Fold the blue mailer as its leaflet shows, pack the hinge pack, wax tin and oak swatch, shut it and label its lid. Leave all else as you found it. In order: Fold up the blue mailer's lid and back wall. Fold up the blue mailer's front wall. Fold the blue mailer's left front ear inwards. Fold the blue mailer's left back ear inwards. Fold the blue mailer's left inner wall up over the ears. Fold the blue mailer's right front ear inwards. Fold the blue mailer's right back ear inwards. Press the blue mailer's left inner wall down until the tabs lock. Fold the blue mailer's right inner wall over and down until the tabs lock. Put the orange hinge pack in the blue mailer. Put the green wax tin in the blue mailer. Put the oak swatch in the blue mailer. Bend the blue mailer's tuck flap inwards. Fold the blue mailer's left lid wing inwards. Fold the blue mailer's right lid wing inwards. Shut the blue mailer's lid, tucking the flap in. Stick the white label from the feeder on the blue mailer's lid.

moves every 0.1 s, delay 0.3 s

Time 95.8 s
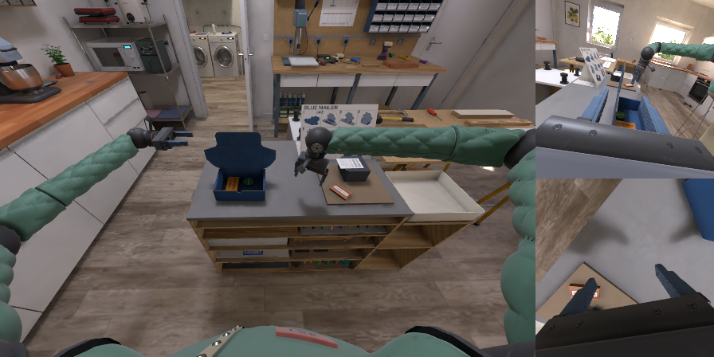C545 R547638384502599511413496549102e658559325 L417604413600500499499500400056e330602290

R552501499496516502500
R549501499496514501500
R532500499497509500500
R509499499
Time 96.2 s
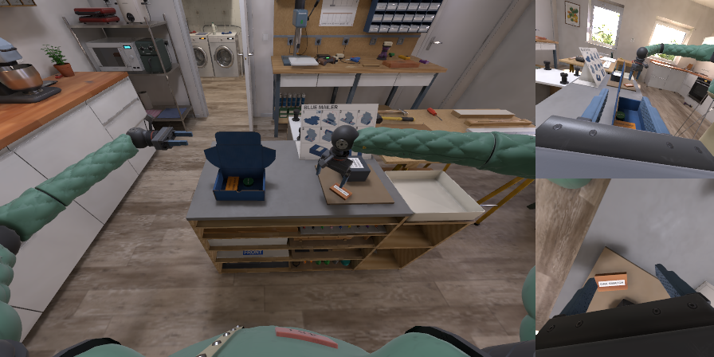C545 R570639385501600504428498569102e670558310 L417604413600500499499500400056e330602290

R500499500
hold
hold
hold
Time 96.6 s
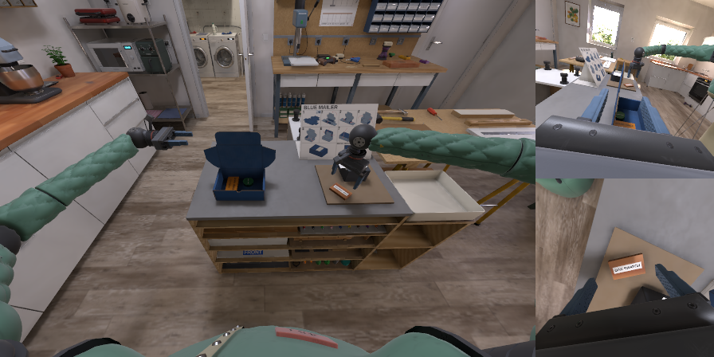C545 R583640385500600500438500579102e675559302 L416604413600500499499500400056e329602290

hold
R500498498
hold
hold
hold
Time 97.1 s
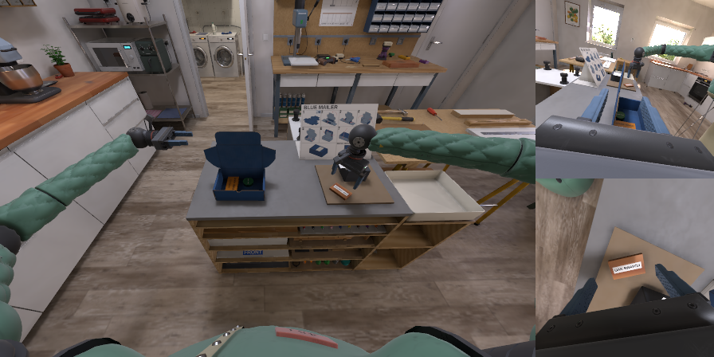C545 R583640385500600500438501578102e676558302 L417604413600500499499500400056e330602290

R500517500
R499536500e492513511
R500543500e491515512
R500538500e492513511
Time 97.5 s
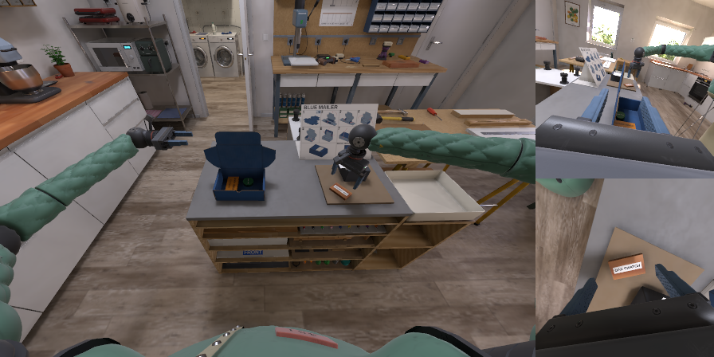C545 R583640385500600500438500578102e676558302 L417604413600500499499500400056e330602290

R500531499
R500521499
R500511498501499500500
hold
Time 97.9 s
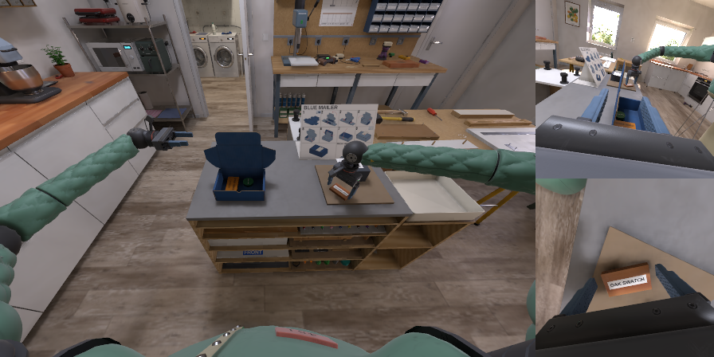C545 R583658385500600499438501578102e673564305 L417604413600500499499500400056e330602290

hold
R500499500500500500460
R500499500500500500460
R500499499500500500460
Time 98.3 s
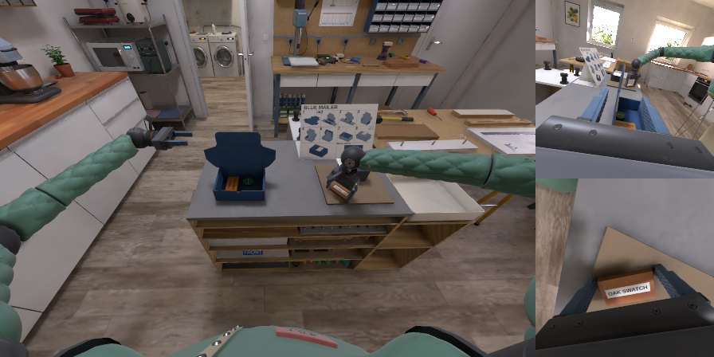C545 R583663385500600500437500578102e673566306 L416604413600500499499500400056e330602290

R501498499500500500460
R501496499500500500490
R500485499500500501490
R500473499500500501490
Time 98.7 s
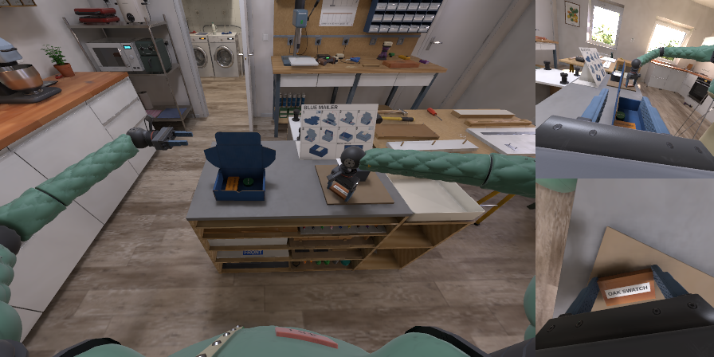C545 R582663385500600500437500578089e673566306 L417604413600500499499500400056e330602290

R500467499
R500469499
R500481499
hold
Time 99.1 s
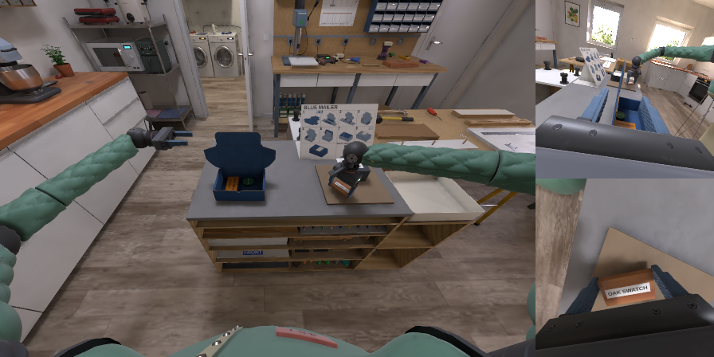C545 R582655385500600500437500578089e674564305 L417604413600500499499500400056e330602290

hold
hold
R500498499
hold
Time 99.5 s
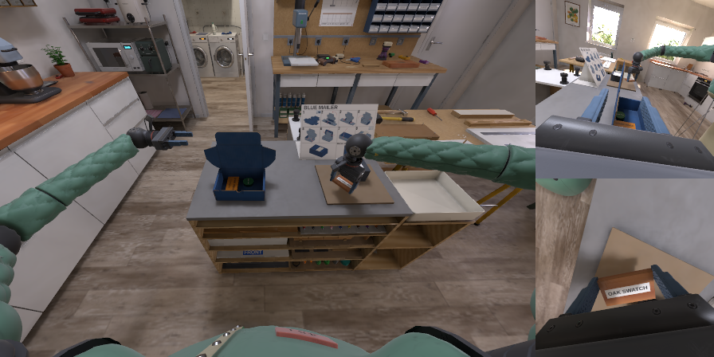C545 R583649385500600500437500578089e675562304 L417604413600500499499500400056e330602290

R498488499
R494471499501498499500e496491507
R483466499502495499500e492489513
R468476498503490499500e485493523
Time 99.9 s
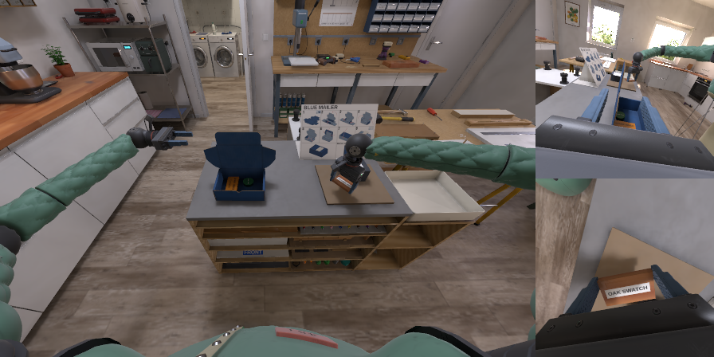C545 R582649385500600500437500578089e675562303 L417604413600500499499500400056e330602290

R456489498503486498500e479498532
R451495499504484498500
R447497498505483498500
R447497497505484499500
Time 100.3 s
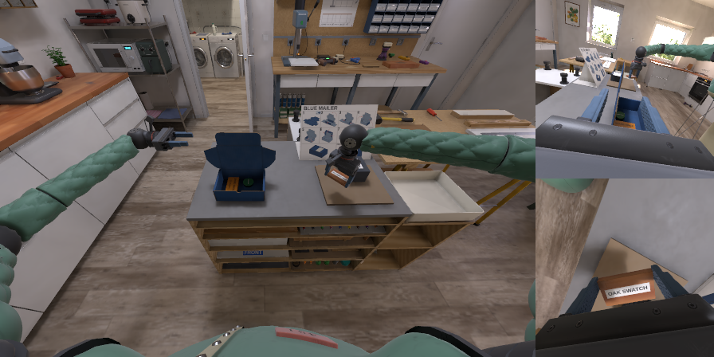C545 R572638385501600503429498570089e672558308 L416605413600500499499500400056e330602291

R448498497505484499500
R448498497504483499500e465500536
R446498498504483499500
R447497499505483498500
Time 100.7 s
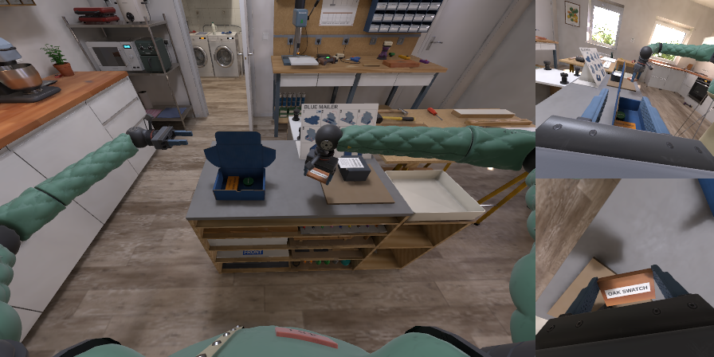C545 R550636384502599510414497551089e662558321 L417604413600500499499500400056e330602290

R448499498504484499500
R447499497502485499500
R448501498499488499500e452504532
R448503498496491500500e450506530
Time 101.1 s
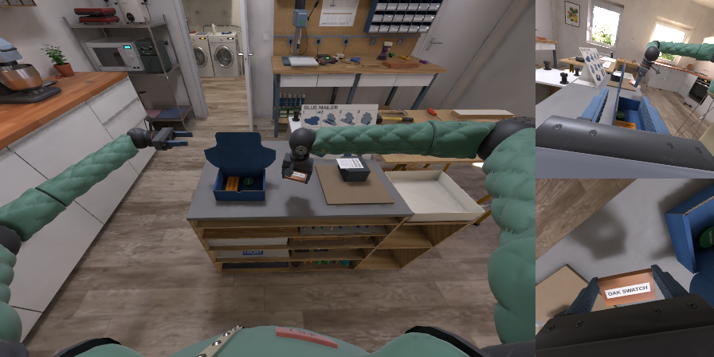C545 R526637383502599517404497527089e647559336 L417605413600500499499500400056e330602290

R449505499493493500500e451507527
R449506499492493500500
R448506498492494500500
R448506498492494500500
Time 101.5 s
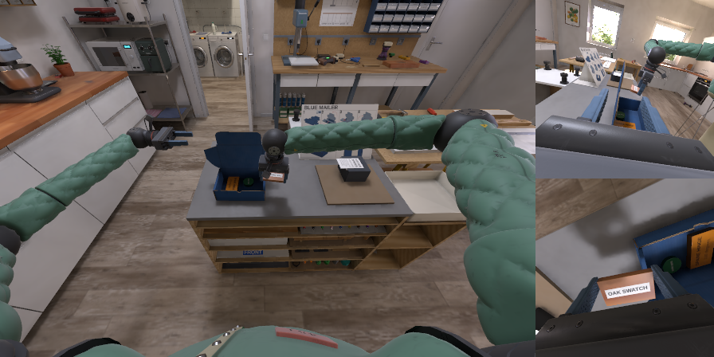C545 R503638383500599514401499511089e627560349 L417604413600500499499500400056e330602290

R461503499494495500500
R481501499
hold
R503498498
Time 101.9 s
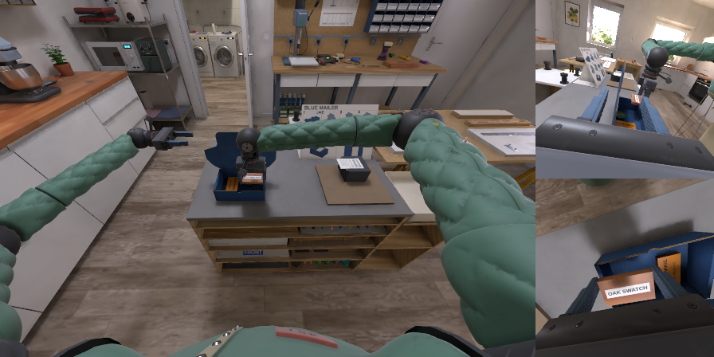C546 R481642383500600501400500501089e606564358 L417605412600500499499500400056e331602290

hold
hold
R500499500
R501499501
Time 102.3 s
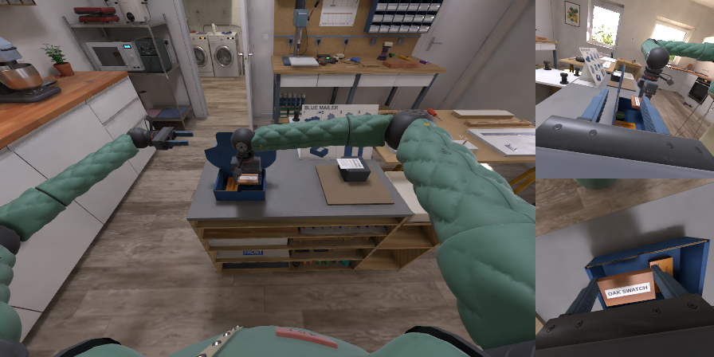C545 R479642382500600500400500500089e601565360 L418604412600500499499500400056e331602290

hold
hold
hold
hold
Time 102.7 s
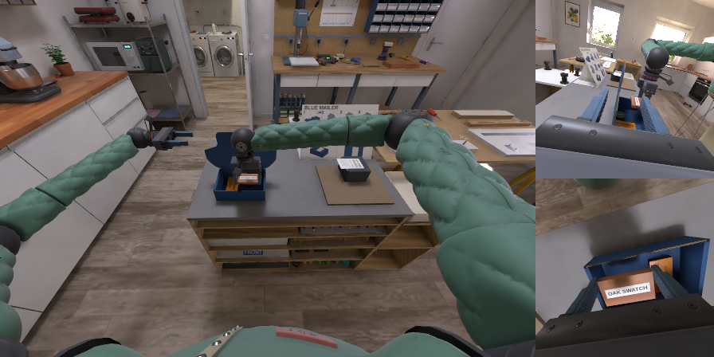C546 R479642383500600500400500500089e601565360 L417605412600500499499500400056e331602290

R495520498
R491541497
R493550497
R497543500
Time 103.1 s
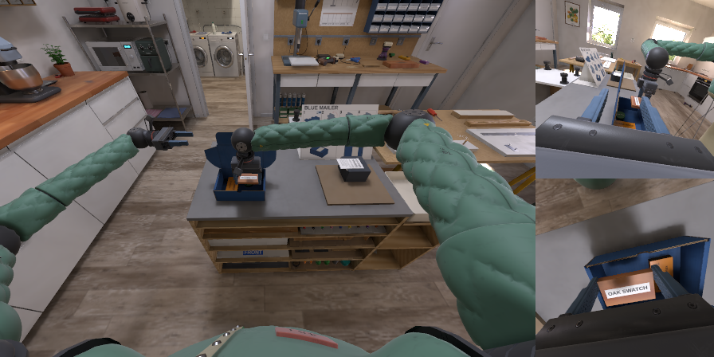C545 R478643383500600500400500500089e601565360 L417604412600500499499500400056e331602290

R500529499
R502513499500500500510
R501503499500500500509
hold
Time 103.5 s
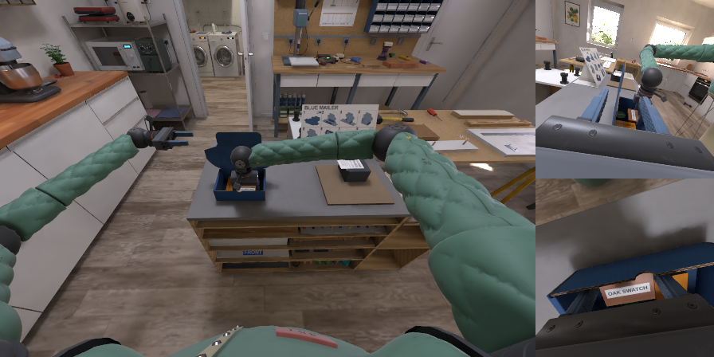C546 R476663382500600500400500500089e597575360 L418605412600500499499500400056e331602290

hold
hold
hold
hold
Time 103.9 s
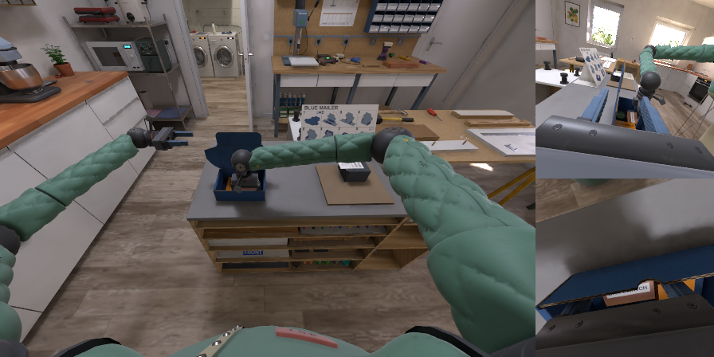C545 R476665383500600500400500500098e596578360 L417605412600500499499500400056e331602290

hold
hold
R502498498
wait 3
R500501499 L524499499e516520511
R500503499 L547499499501499500484e528539513
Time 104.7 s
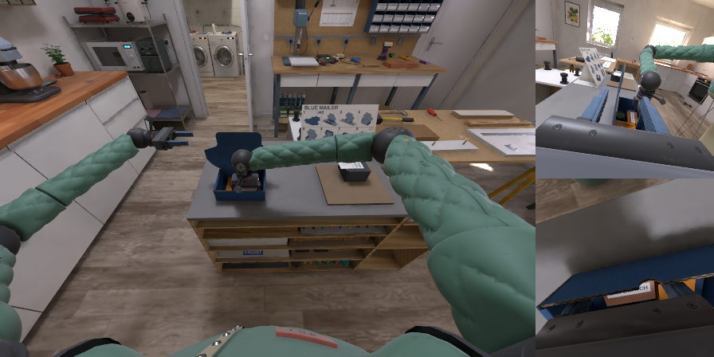C545 R476665382500600500400500500098e596578360 L417605412600500499499500400056e331602290

R501505499 L556500499e535546515
R502506499 L549498500e529532515
R502507499 L546499500e523518517
R501509499 L540498500500500500460
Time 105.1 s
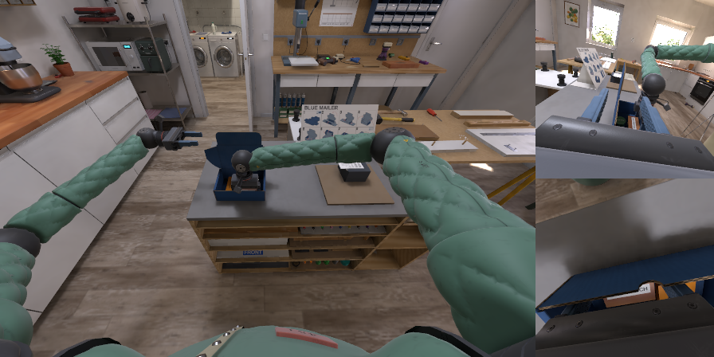C545 R476666382500600500400500500098e596578360 L430605413600500500500501400056e336610292

L523499499
R501509499 L508499499
hold
hold
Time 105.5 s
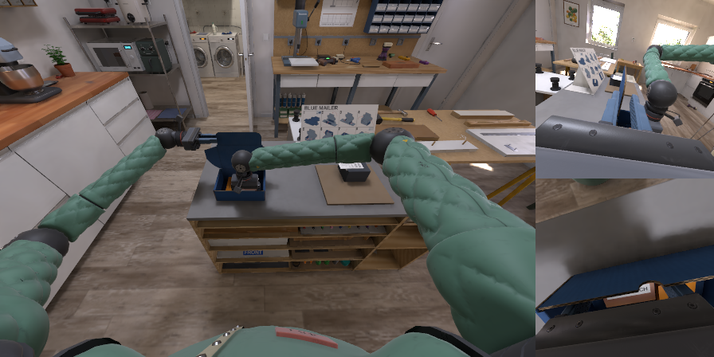C545 R475666383500600500400500500098e595578360 L448605413600500500500501400009e344619297

L501499499
L501499498502500500500
L501500495514500500500
L501501492527499500500
L501502489536499500500
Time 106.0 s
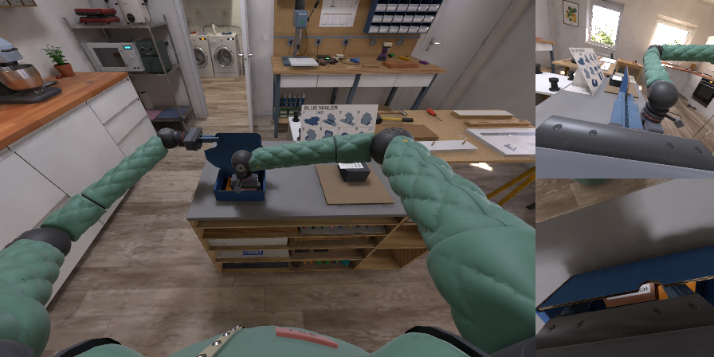C545 R475666383500600500400500500098e595578360 L448605413600500499499501400002e345619298

L501504488542500500500e511522492
L501507489544500500500e513523492
L501509490546500499500e517527492
L501511491547500499500e520528492
